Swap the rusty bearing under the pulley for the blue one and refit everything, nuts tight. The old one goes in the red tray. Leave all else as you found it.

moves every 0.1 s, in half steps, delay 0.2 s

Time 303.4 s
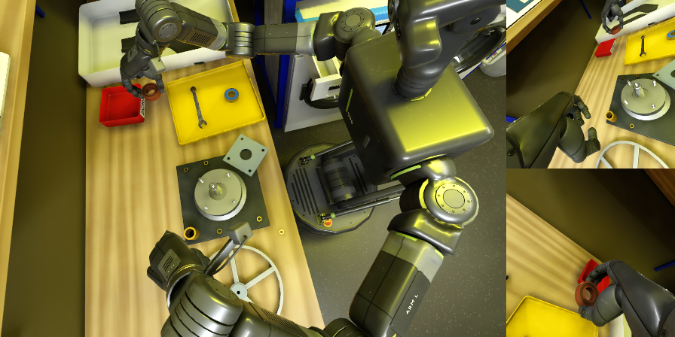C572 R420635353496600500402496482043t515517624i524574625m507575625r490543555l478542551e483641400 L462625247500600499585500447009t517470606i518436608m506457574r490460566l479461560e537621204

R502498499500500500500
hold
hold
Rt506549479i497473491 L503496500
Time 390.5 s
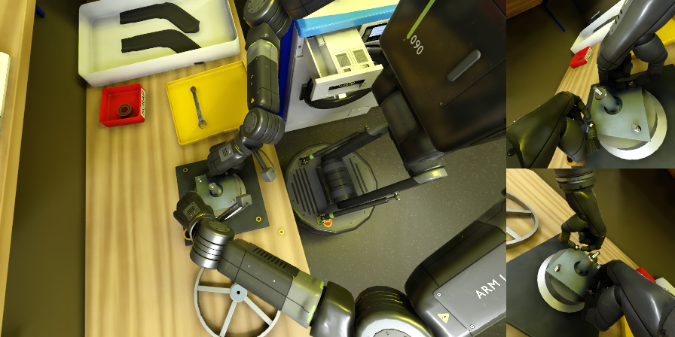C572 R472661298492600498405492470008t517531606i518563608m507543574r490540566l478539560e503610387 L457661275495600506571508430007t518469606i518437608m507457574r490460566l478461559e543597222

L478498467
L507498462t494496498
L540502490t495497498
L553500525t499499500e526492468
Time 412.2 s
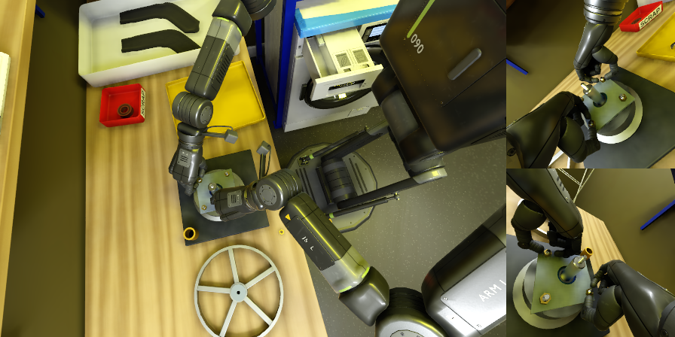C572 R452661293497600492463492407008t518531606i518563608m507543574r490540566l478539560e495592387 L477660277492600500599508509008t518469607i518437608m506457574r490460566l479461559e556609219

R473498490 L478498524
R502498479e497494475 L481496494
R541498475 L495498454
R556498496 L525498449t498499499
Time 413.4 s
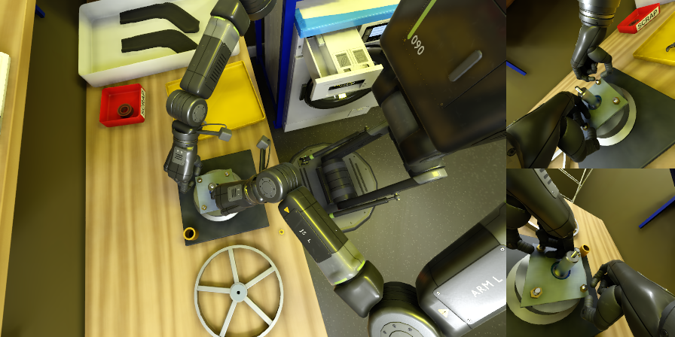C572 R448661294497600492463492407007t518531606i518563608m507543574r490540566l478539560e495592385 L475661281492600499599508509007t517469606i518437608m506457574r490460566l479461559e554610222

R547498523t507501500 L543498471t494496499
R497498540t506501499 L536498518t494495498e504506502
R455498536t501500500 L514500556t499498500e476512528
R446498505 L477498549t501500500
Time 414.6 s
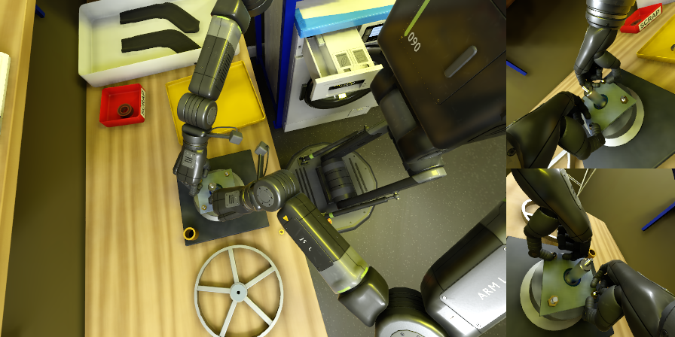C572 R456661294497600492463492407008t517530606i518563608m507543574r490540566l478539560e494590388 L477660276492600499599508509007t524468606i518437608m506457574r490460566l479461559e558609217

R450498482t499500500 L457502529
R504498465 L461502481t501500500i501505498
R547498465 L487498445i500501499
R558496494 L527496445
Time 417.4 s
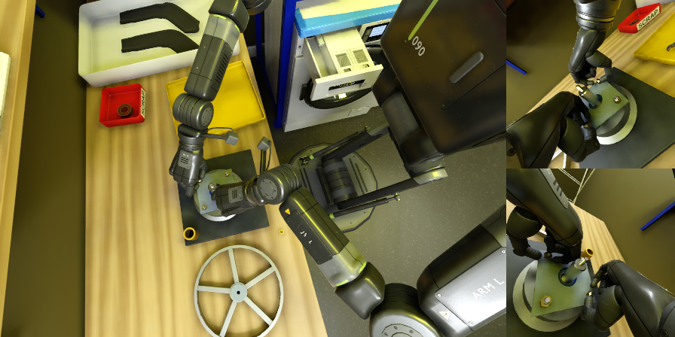C572 R452661293497600492464492407008t518530606i518563608m507543574r490540566l478539560e493588386 L476661281492600500599508509008t517469607i518436608m506457574r490460566l479461559e554610222

L548502467
L544504505t489501499
L519498546
L492496536t499501500
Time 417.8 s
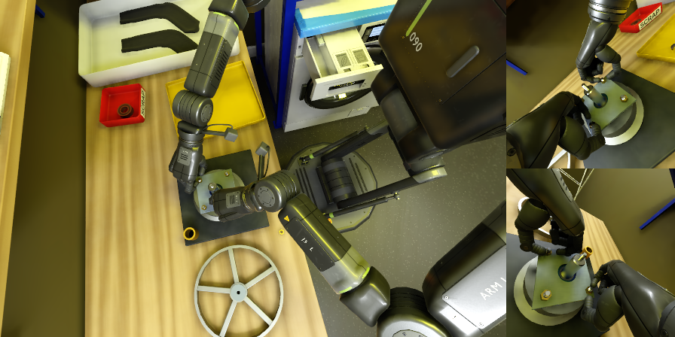C572 R452661294497600492463492407008t518530606i518563608m507543574r490540566l478539560e493588386 L477661276492600499599508509007t522468607i518437608m506457574r490460566l479461559e558609217

L481498514
L482496509
Le495490496
hold
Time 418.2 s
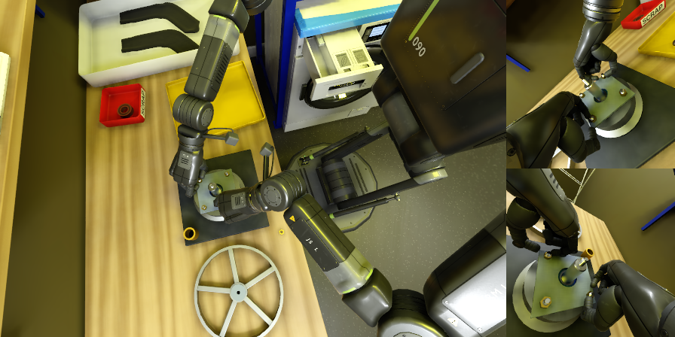C572 R453661292497600493464492407008t518530607i518563608m507543574r490540566l478539560e493588386 L478661277492600500599508510008t517469606i518436608m506457574r490460566l479461559e557611219

hold
hold
hold
hold
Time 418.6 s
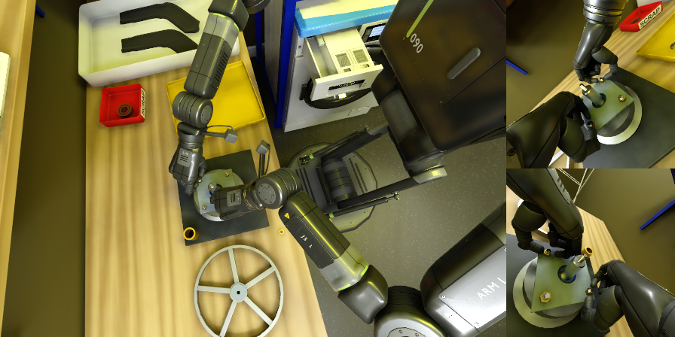C572 R452661294497600492463492407008t518530606i518563608m507543574r490540566l478539560e493588386 L476661278492600500599508509008t517470606i518437608m506457574r490460566l479461559e556609219

L503498500
hold
L503498500
hold
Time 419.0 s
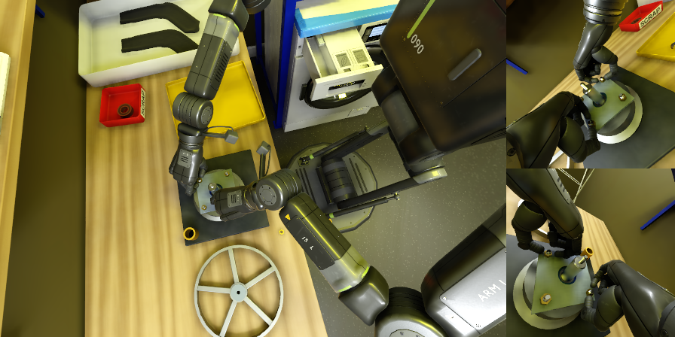C572 R452661293497600492463492407008t518530606i518563608m507543574r490540566l478539560e493588386 L477661277492600500599508509008t517470606i518437608m506457574r490460566l479461559e556609219

hold
R501482502t500497500i500503500 L501482502
R501464502 L501464502
R500446507500502500500 L500442497500502500500
R500444517500504500500 L498430491499504498500
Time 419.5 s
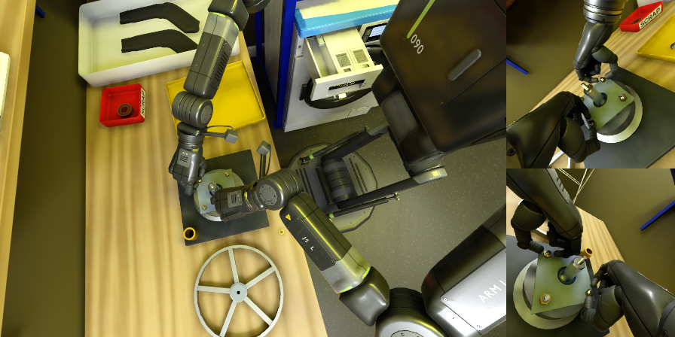C572 R452660293497600493463492407009t518530606i518564608m507543574r490540566l478539560e493587386 L477660277492600500599508509008t517470606i518437608m506457574r490460566l479461559e556609219

R496452535502510499500 L491426482499512498500
R492468553503516498500 L486434471499520498500
R488484574503522498500e503476555 L479444458499526498500
R484494586503526498500e508480561 L475454449499530496500
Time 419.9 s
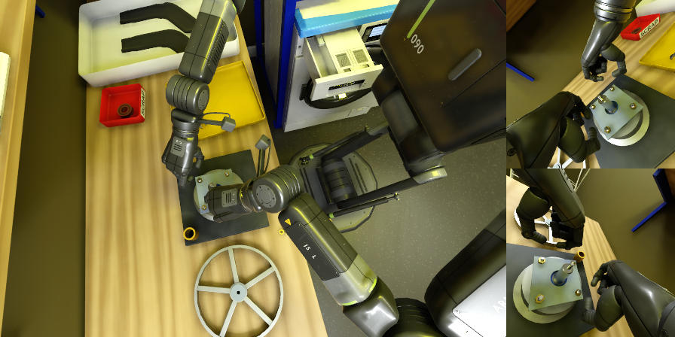C572 R452650296497600493461492408012t518527606i518566608m507543574r490540566l478539560e492581391 L476648276493600500600507506008t517470606i518437608m506457574r490460566l479461559e555604216

R483498602503530498500e515484574 L472456441499534496500
R482498610505534496500 L470454435499538496500
R481498616505536496500 L470454435499540496500
R480498617505536496500 L470452435499540496500
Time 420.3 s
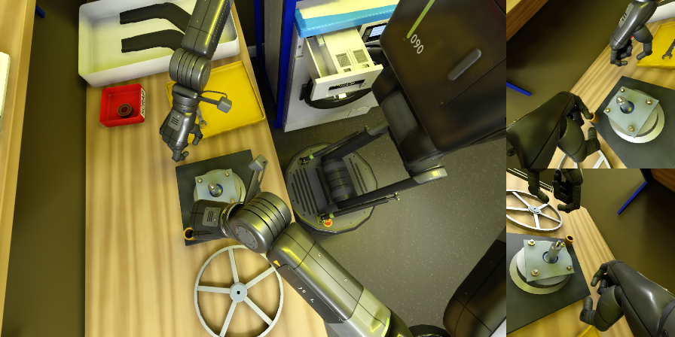C572 R448649316498600496443495418012t518527606i518566608m507543574r490540566l478539560e494577404 L470637264495600500598504482008t517470606i518437608m506457574r490460566l479461559e557594209

R481500619505536496500 L470454440499536496500
R480500617505534496500e531488562 L474458447500532497500e487470500
R478502615504534495500e530486555 L481470461500526497500e485478504
R478504615504534495500e530488550 L488482474499518498500
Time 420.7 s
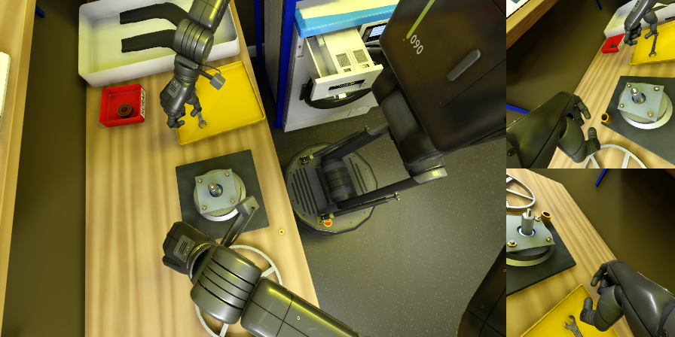C572 R444649337499600499426499433012t518527606i518566608m507543574r490540566l478539560e500576419 L465629253498600500592502460008t517470606i518437608m506457574r490460566l479461559e556586206

R482514613504534495500 L495490486499510498500
R483520607504532495500
R485526591502528496500
R488528574503522498500 L503498500
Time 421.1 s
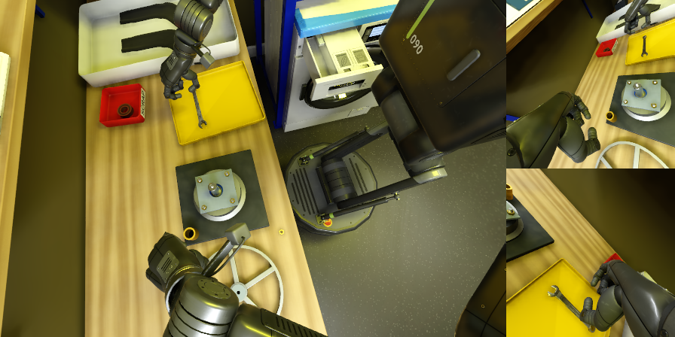C572 R440651362503600501411503455012t518527606i518566608m507543574r490540566l478539560e506574430 L461625246500600500585500448008t517470606i518437608m506457574r490460566l479461559e554583207

R490540554502516499500
R493550538502512499500
R497550520
R502538506
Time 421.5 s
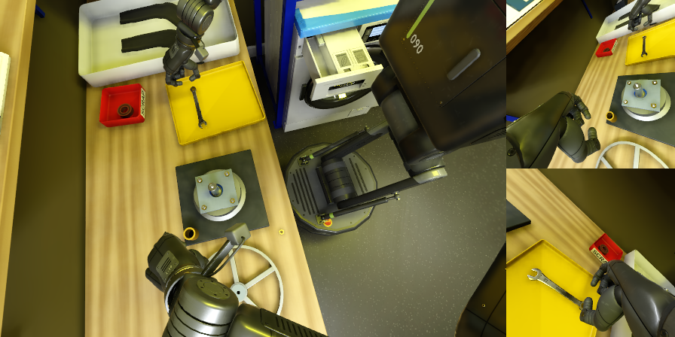C572 R437658377506600501405506468012t518527606i518566608m507543574r490540566l478539560e510577434 L461625247500600500585500448008t517470606i518437608m506457574r490460566l479461559e554583207

R503522500
R503510500
R502500499
hold
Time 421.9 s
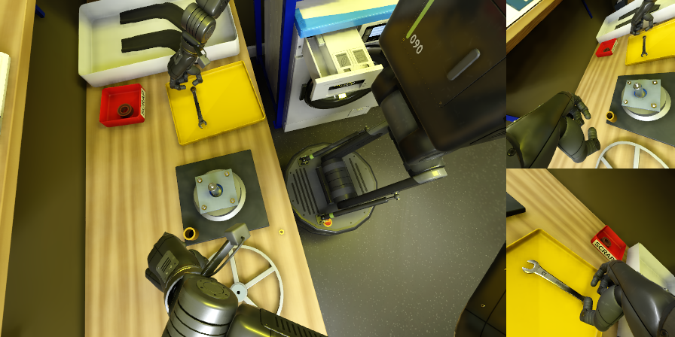C572 R437666378506600502405506470012t518527606i518566608m507543574r490540566l478539560e510581433 L461625247500600500585500448008t517470606i518437608m506457574r490460566l479461559e554583207

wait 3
R503498498
hold
hold
R502496499
Re494492495
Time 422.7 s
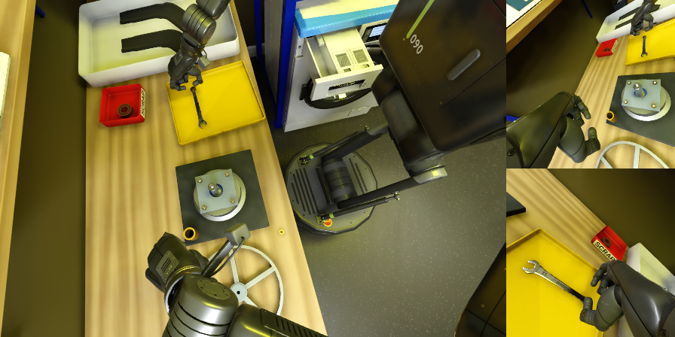C572 R437666378506600502405506470012t518527606i518566608m507543574r490540566l478539560e509581433 L461625247500600500585500448008t517470606i518437608m506457574r490460566l479461559e554583207

hold
R501504502
R504520502
R506534501
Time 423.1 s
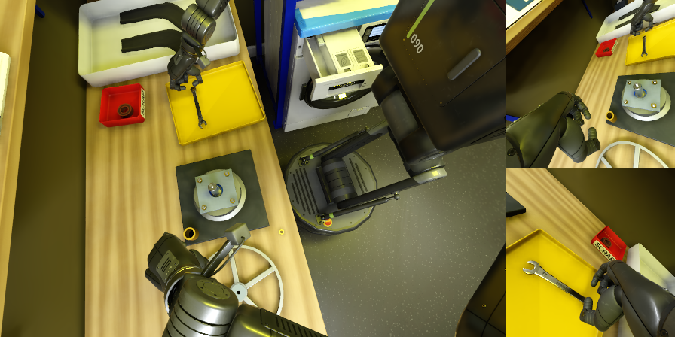C572 R437665378506600502405506470012t518527606i518566608m507543574r490540566l478539560e509580432 L461625247500600500585500448008t517470606i518437608m506457574r490460566l479461559e554583207

R506548498
R504550499
R503542500
R503526500
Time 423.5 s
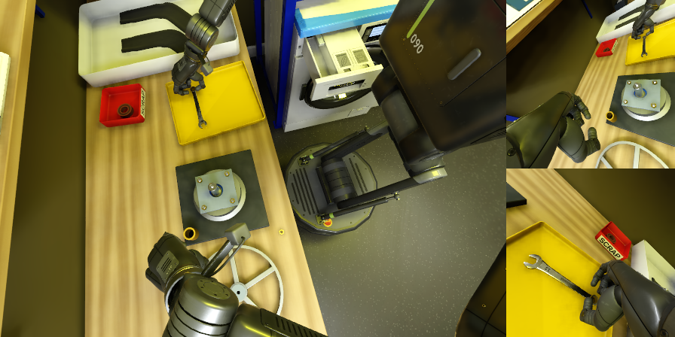C572 R437672378506600502405506470012t518527606i518566608m507543574r490540566l478539560e508583431 L462625247500600500585500448008t517470606i518437608m506457574r490460566l479461559e554583207

hold
hold
Ri499501500
hold
Rt500503500i500498501
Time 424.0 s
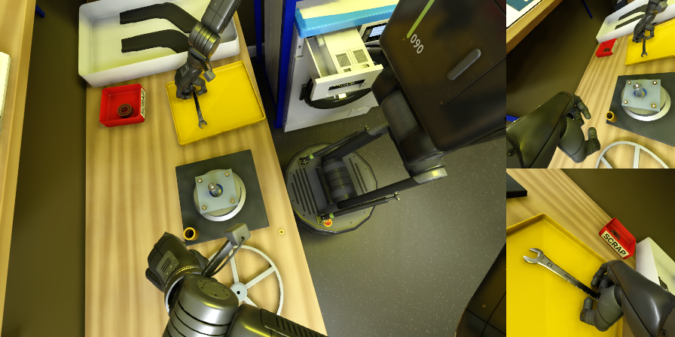C572 R437678378506600502405506470012t518527606i518566607m507543574r490540566l478539560e508586429 L462625247500600500585500448008t517470606i518437608m506457574r490460566l479461559e554583207

Rt500505500i501496501
hold
Rt500503500i501495500
Ri500495500
Rt500502500i500495500
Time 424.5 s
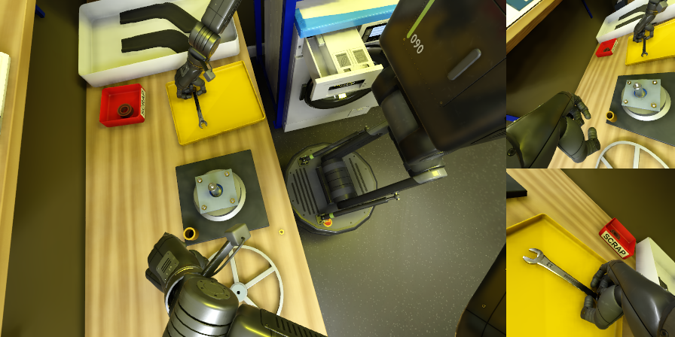C572 R437678378506600502405506470007t518531606i518563608m507543574r490540566l478539560e508586429 L462625246500600500585500448008t517470606i518437608m506457574r490460566l479461559e554583207

Rt500502500i500496501
Rt499500500i500498501
Rt500502498i500497498r500500499l500500499
Rt501504498i501496498m500500499r500500498
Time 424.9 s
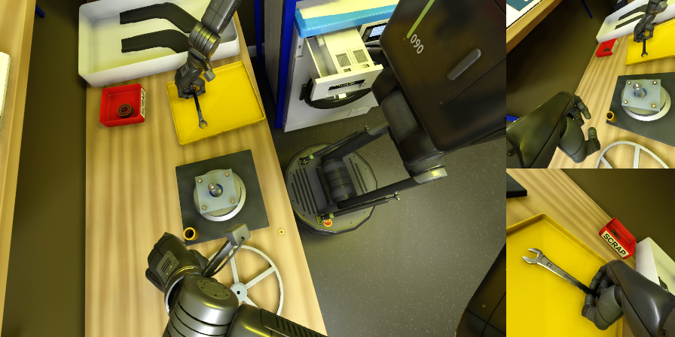C572 R437678378506600502405506470002t518534607i518558608m507543574r490540566l478539560e508586429 L462625247500600500585500448008t517470606i518437608m506457574r490460566l479461559e554583207

Rm500500498l501500498
hold
Rr500500499
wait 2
R503496500
R503492500
R502490499
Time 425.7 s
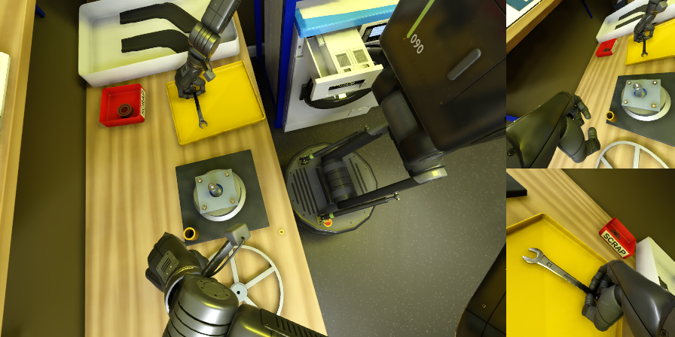C572 R438678378506600502405506470001t518534606i519557607m507543572r490540564l479539558e508586429 L462625247500600500585500448008t517470606i518437608m506457574r490460566l479461559e554583207

R500488500
R500488500
R502490499
hold
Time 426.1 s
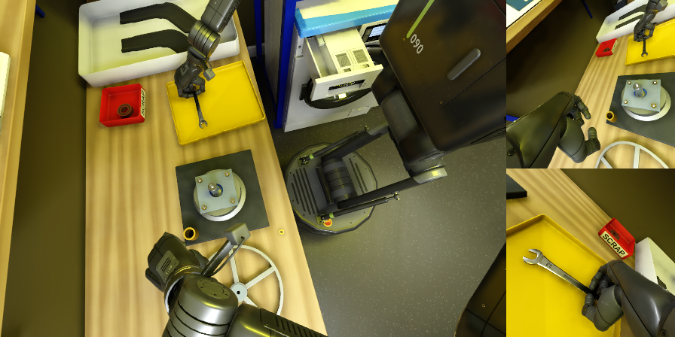C572 R438677378506600502405506470001t518534606i519557608m507543572r490540564l479539558e508586429 L461625247500600500585500448008t517470606i518437608m506457574r490460566l479461559e554583207

hold
hold
R503496500
hold
hold
R500496500
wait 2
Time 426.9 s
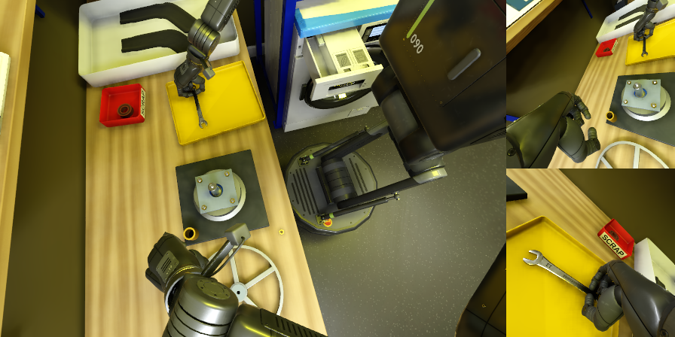C572 R438676378506600502405506470001t518534606i519557608m507543572r490540564l479539558e509585430 L461625247500600500585500448008t517470606i518437608m506457574r490460566l479461559e554583207

hold
hold
R503496500
hold
hold
R502496499
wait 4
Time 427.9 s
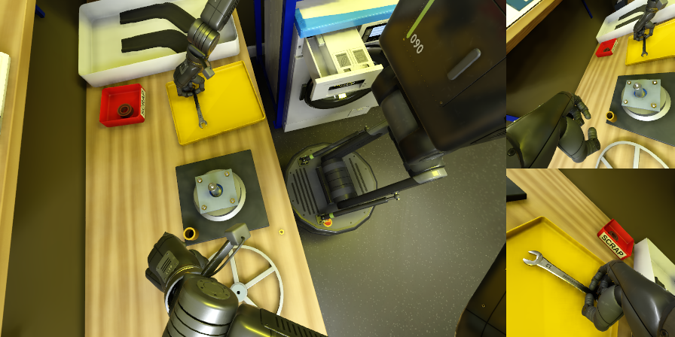C572 R437676378506600502405506470001t518534606i519557608m507543572r490540564l479539558e509585430 L461625247500600500585500448008t517470606i518437608m506457574r490460566l479461559e554583207

hold
R503496500
hold
hold
hold
R502496499
hold
hold
hold
R503496500
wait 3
R502496499
hold
Rt500503499i500496497
hold
R503496500
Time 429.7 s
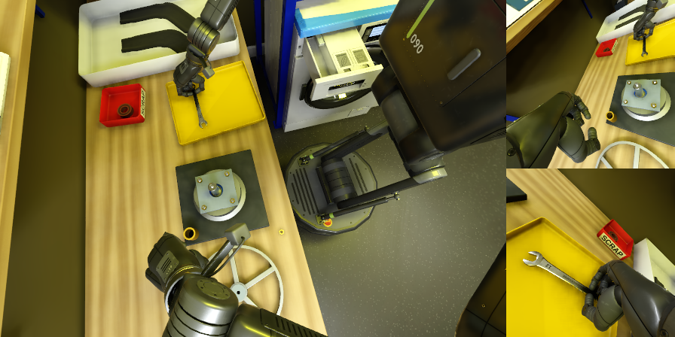C572 R438675378506600502405506470001t518534606i519557608m507543572r490540564l479539558e509585430 L461625247500600500585500448008t517470606i518437608m506457574r490460566l479461559e554583207

Rt500505498i501495498
hold
Rt500506497i501495498m500500499r500501499l500501499
Rt501508496i501494497
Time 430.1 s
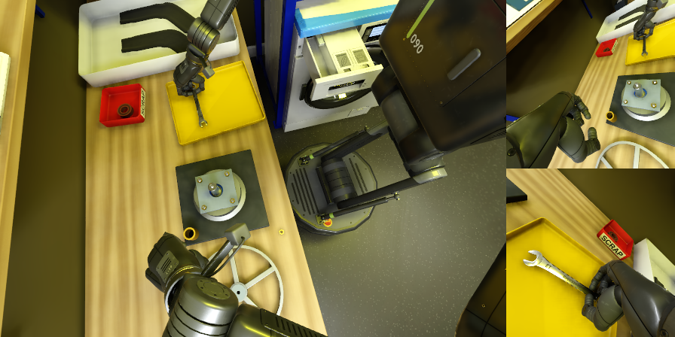C572 R438675378506600502405506470000t518534607i519555606m507543572r490540564l479539558e509585430 L461625247500600500585500448008t517470606i518437608m506457574r490460566l479461559e554583207

hold
Rt501509496i501493497m500500499r500500499
R502496499l500500499
Rt501510495m500501498r500500499
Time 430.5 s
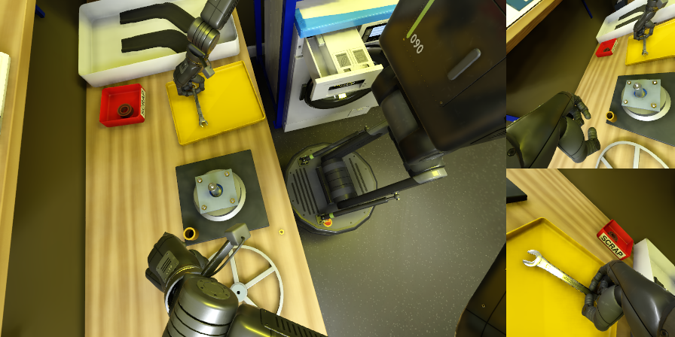C572 R438675378506600502405506470000t518534607i519555606m507543571r490541563l479540557e509585430 L461625247500600500585500448008t517470606i518437608m506457574r490460566l479461559e554583207

Rt501511494i502492496r500500498l500500498
Rt501512493m500500497r500501497
Rm500500497l500501498
Rt500510494i499494497m500500497r500501497l500501498
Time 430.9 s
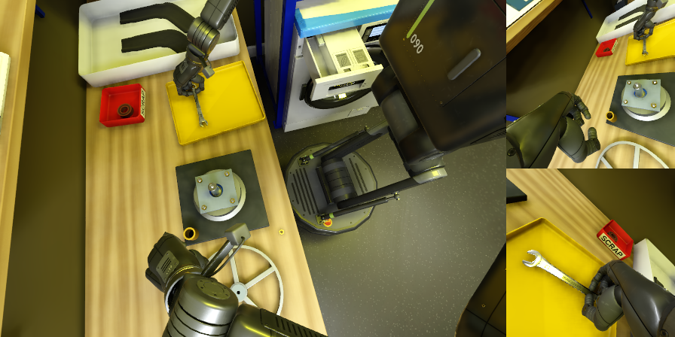C572 R438675378506600502405506470000t518534608i519554607m507544569r490541561l479540555e509585430 L461625247500600500585500448008t517470606i518437608m506457574r490460566l479461559e554583207

Rt501509495i499495498m500500497l500501498
Rt501511493i500494497m500501498
Rt503516490i502490494m499500500r499500500l501500500
Rt503517489i502488493m500500502r500500501l501499501
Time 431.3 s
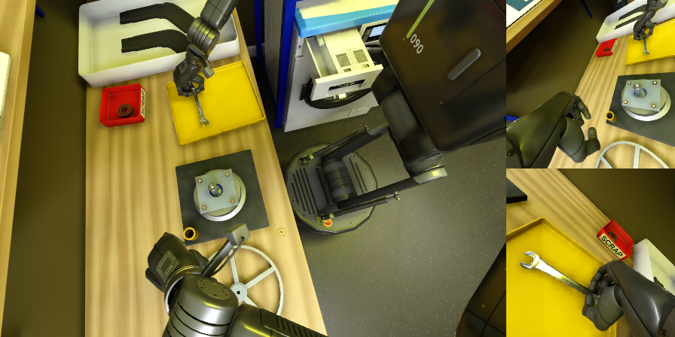C572 R438675378506600502405506470000t517534608i519554607m507544565r490542558l478541553e509585430 L461625247500600500585500448008t517470606i518437608m506457574r490460566l479461559e554583207

Rt503518489m500500503r500500502l501499502
Rt503519488m500500502
Ri503487493l500500501
Rt503520487
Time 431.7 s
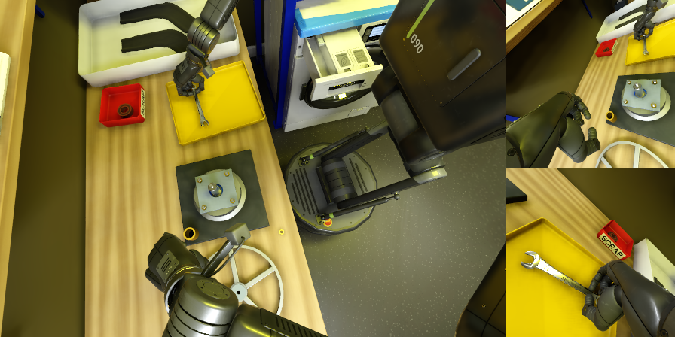C572 R438675378506600502405506470000t518534608i519554606m507544566r490542559l479540553e509585430 L461625247500600500585500448008t517470606i518437608m506457574r490460566l479461559e554583207

hold
Rt503521486i503486492
Rt503521485m500500499r500500499l500500499
Rt503519487i503487493m500501498r500501498l500501498
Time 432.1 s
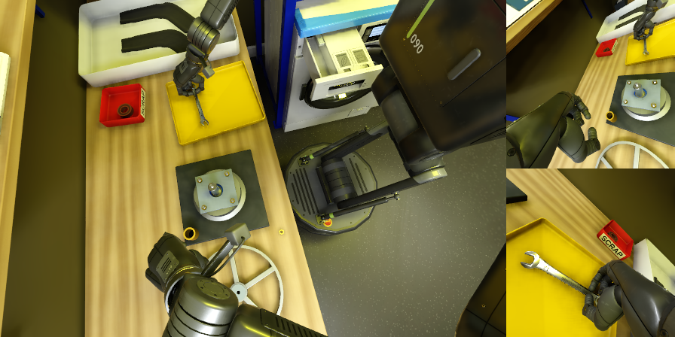C572 R438675378506600502405506470000t517534608i519554606m506544567r490542560l479540554e509585430 L461625247500600500585500448008t517470606i518437608m506457574r490460566l479461559e554583207

Rt503516490i502491496m500500497r500501497
Rt502514491i501493497m500500497l500501498
Rt502512492i501495498m500500498
Rt502511493i501496499m500501499r499500499
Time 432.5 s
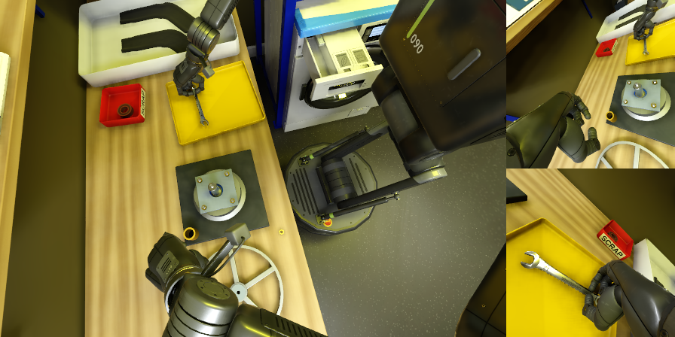C572 R438675378506600502405506470000t518534608i519553607m506545565r490543558l478541553e509585430 L461625247500600500585500448008t517470606i518437608m506457574r490460566l479461559e554583207

Rt502514491i501494498
Rt504523483i503484490m500500502r500500501l501499501
Rt504526480i504482488
Rt504527479i504481487
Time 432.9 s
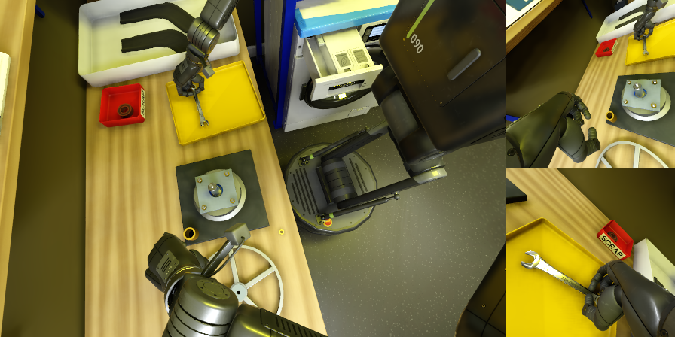C572 R438675378506600502405506470000t518534608i519554607m507545563r490543556l478542551e509585430 L461625247500600500585500448008t517470606i518437608m506457574r490460566l479461559e554583207

Rt504528478i504481488
Rt503523483i504481488
Ri504481487
Rt504524482i505480486
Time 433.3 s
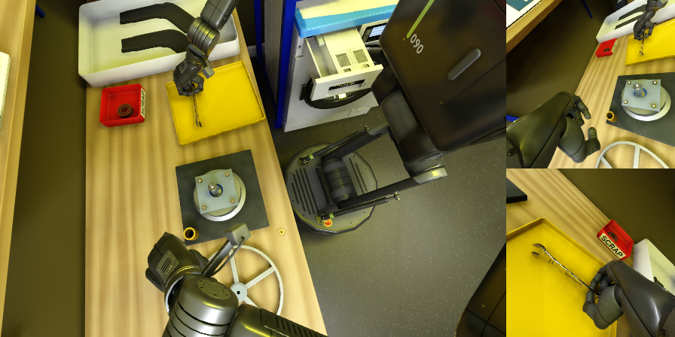C572 R438675378506600502405506470000t519539605i519552606m507545565r490543558l479541552e509585430 L461625247500600500585500448008t517470606i518437608m506457574r490460566l479461559e554583207

R503490500
R503474500t504524480i505479484
R500452500i505478483m500500499l500501500
R500434500t504525480r500500499l500501499
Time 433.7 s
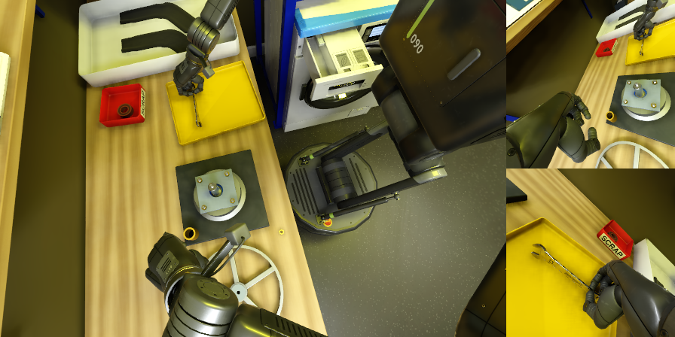C572 R438675378506600502405506470000t519539606i519552607m507545565r490543558l479541552e509585430 L461625247500600500585500448008t517470606i518437608m506457574r490460566l479461559e554583207

R505424496499502498500t504525479e506462518
R510422490500504497500i506477482m500500499e504462515
R519430481500510493500e500470507
R527442473502516489500e494476499
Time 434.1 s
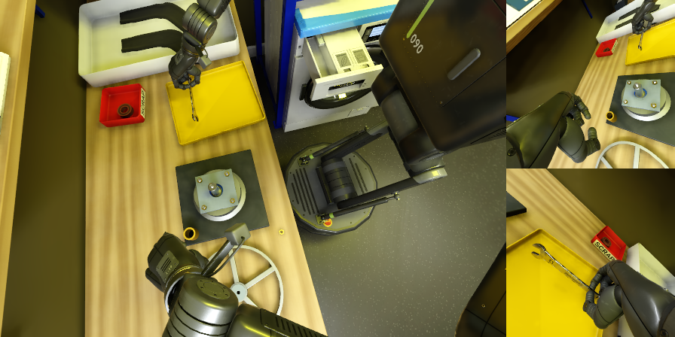C572 R437665378506600502405506470000t519540606i519552607m507545564r490543557l478542552e510579434 L461625247500600500585500448008t517470606i518437608m506457574r490460566l479461559e554583207

R536446461503522483500i506478483r499501499
R548454450503526478500
R556456438500532473500t504525480
R565466430498538467500
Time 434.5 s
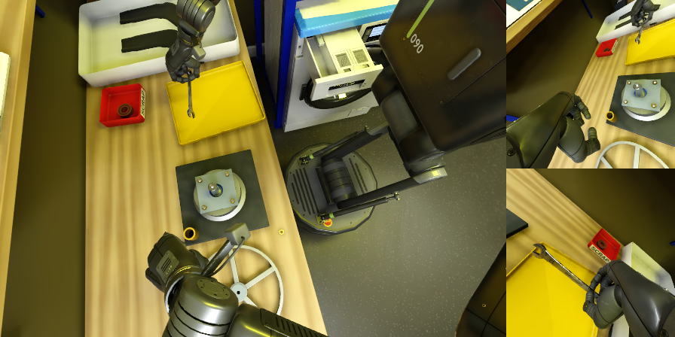C572 R443651373513599502403513480000t519540606i519552607m507545563r490543556l478542551e509574434 L462625247500600500585500448008t517470606i518437608m506457574r490460566l479461559e554583207

R567474426496542461500
R566486428493542458500e468500449
R563494431491542457500e473506453
R561502435489540458500e480508463
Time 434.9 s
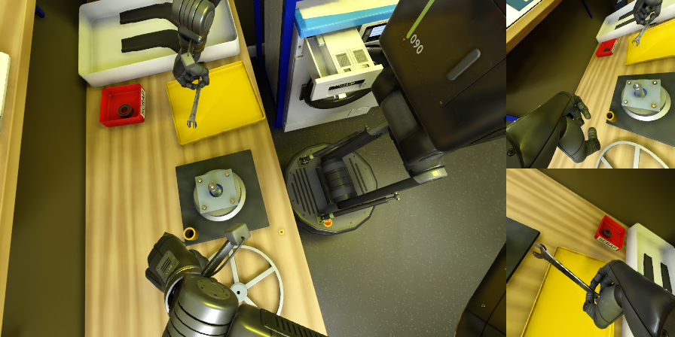C572 R455644360534594495406534504000t519540606i519552607m507545563r489543556l478542551e504572427 L461625247500600500585500448008t517470606i518437608m506457574r490460566l479461559e554583207

R559506439486540458500 L503498500
R554506445485540459500
R549502449483542460500
R545502454484542462500
